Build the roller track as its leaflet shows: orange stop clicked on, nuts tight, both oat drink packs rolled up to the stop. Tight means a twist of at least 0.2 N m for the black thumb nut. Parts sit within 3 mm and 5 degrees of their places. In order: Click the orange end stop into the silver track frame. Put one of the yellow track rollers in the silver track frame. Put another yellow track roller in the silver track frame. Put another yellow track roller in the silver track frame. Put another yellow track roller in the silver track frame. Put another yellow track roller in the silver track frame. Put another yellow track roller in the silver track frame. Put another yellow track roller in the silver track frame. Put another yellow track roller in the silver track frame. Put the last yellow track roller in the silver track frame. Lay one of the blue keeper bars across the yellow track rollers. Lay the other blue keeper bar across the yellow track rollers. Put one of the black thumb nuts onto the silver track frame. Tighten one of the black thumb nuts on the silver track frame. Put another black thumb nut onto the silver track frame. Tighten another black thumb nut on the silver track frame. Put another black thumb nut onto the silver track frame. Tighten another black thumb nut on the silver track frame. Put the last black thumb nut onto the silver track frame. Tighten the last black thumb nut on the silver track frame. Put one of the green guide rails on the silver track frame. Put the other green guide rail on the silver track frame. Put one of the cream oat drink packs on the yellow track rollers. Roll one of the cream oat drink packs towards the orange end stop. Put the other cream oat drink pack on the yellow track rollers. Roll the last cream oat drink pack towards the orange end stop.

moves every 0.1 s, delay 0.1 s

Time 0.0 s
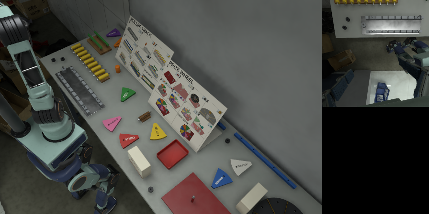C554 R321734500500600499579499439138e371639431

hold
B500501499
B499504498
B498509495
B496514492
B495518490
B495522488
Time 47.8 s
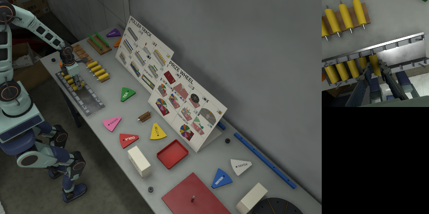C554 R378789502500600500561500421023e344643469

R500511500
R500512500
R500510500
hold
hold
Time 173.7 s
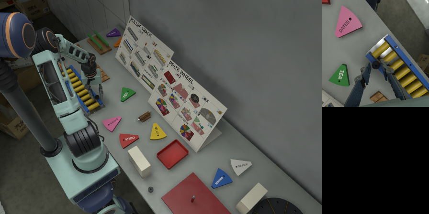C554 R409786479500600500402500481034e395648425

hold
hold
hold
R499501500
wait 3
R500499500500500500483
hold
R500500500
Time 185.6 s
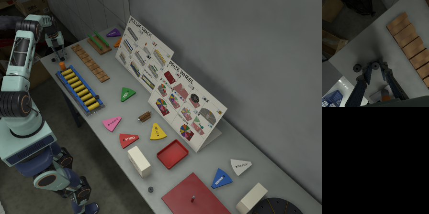C554 R337799570500600500596500527025e349685493

hold
hold
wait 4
R501500500
hold
hold
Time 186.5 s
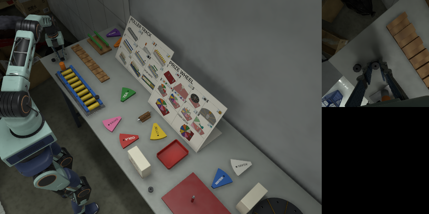C554 R338799570500600500596500527025e349685493

hold
R501486499500498500500
R502473497500493500500
R507469491500479500500
R511474485499464500500
R515477482499453500500
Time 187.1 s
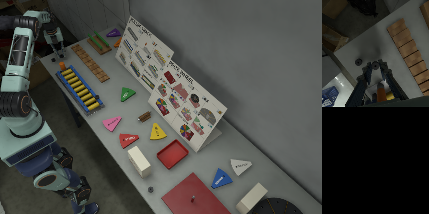C554 R340789567500600501588500548025e353674489

R516480480499447499500
R517482479499444499500
R517482479499443500500
R518485478499441500500
R518490478499442499500
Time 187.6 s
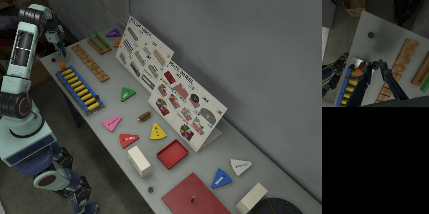C554 R348778556500600501506499600025e368662481

R517495478499442499500
R517497478499442500500
R518501479499443500500
R518504479499443500500
R516507480499446500500
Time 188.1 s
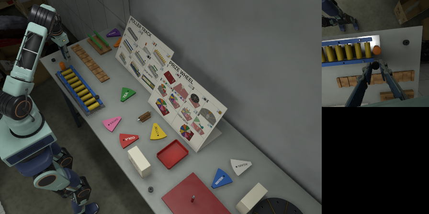C554 R358776544500600501415500552025e383658473

R515509481499449500500
R511511487499463500500
R507512492499478500500
R503508496500490500500
hold
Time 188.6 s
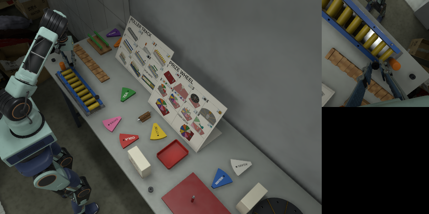C554 R364781537500600500401499485025e392661470

R500499500
hold
R500501501
R500504500
R500508500
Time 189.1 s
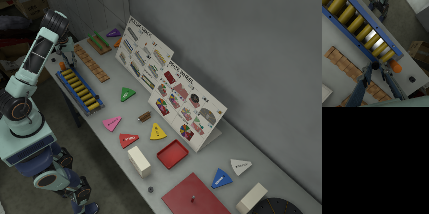C554 R364782537500600500401500484025e392661470

R500510500
R500509500
R500506500
hold
hold
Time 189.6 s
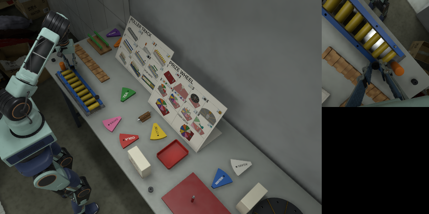C554 R364786537499600500401499484025e392663471

R500501500500524499500
R499500500500549500500
R499500500500559500500
R499500500500560500500
R499500500500560500500
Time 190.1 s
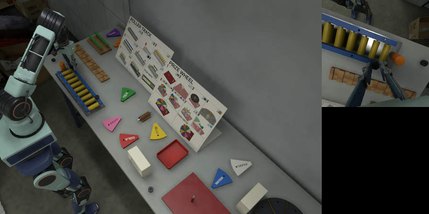C554 R363786537499600500414500551025e384659472

R499500500500560500500
R499501500501559500500
R500501501501560500500
R500501501501559500500
R500501501501559500500
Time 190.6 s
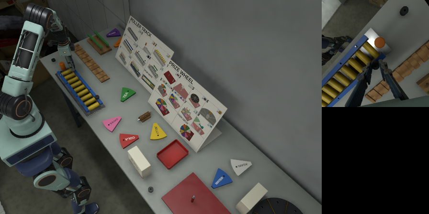C554 R363786537500600500509500600025e373654474

R500501501501559500500
R501501501501559500500
R501501501500560500500
R501501501500560500500e475498503
R501501501500560500500
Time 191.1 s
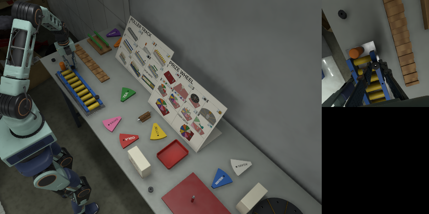C554 R364786538500600500593500536025e362653475

R501501500500560500500
R501501500500560500500
R502501500500559500500
R502501500500559500500
R501501500500559500500
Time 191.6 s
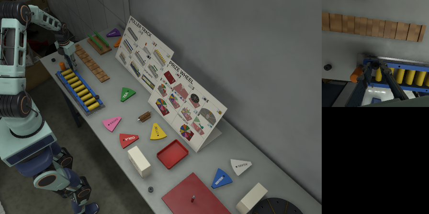C554 R364786538500600500573500432025e351653477

R501501499501559500500
R501501499501560500500
R501501499500560500500
R501501499500559500500
R501501499500560500500
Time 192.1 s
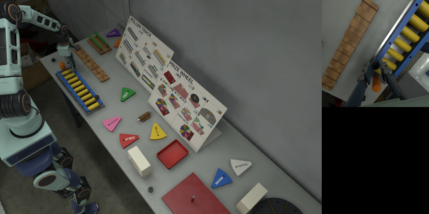C554 R365786537500600500471500404025e340655478

R500501499500559500500
R500501499499559500500
R500501499499559500500
R500501499499559500500e476512502
R500501499499555500500
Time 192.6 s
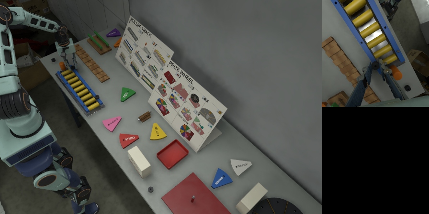C554 R364786537500600501401500485025e328659478

R500501500499535500500
hold
hold
R500500499500500500500
hold
hold
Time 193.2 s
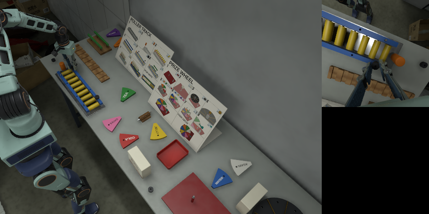C554 R364786537500600500404500527025e325661479

R501500500500498500510
R501500501500492500509
R501500501500472500500
R500500501500452500500
R500499500500443500500
